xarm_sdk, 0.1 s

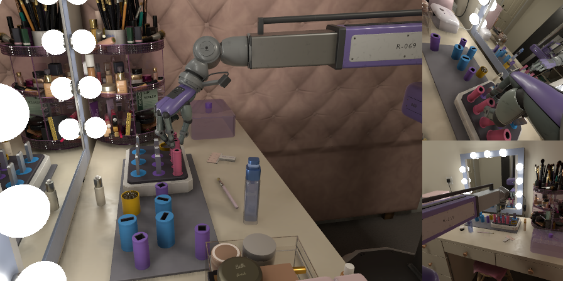R 794 -20 118, 0 2 -100, 87 50 1, 13, tips 16 33 122, 24 61 123, 6 59 123, -8 29 64, -17 31 56. Camera 816 745 447, -13 -91 -40, -99 14 0
arm.set_servo_cartesian([794.1, -20.4, 117.8, 179.2, -1.0, 119.9])
arm.set_gripper_position(116)
arm.move_thumb(15.7, 32.5, 121.6)
arm.move_index(23.8, 61.0, 122.6)
arm.move_middle(6.2, 59.4, 122.7)
arm.move_ring(-7.7, 28.6, 64.2)
arm.move_little(-16.9, 31.0, 56.2)

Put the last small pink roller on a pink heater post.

arm.set_servo_cartesian([794.0, -19.8, 109.7, 179.2, -0.9, 119.9])
arm.set_gripper_position(0)
arm.move_thumb(15.7, 44.5, 117.6)
arm.move_index(22.8, 54.0, 120.6)
arm.move_middle(6.2, 53.4, 119.7)
arm.move_ring(-7.9, 28.6, 63.7)
arm.move_little(-16.4, 31.1, 56.7)
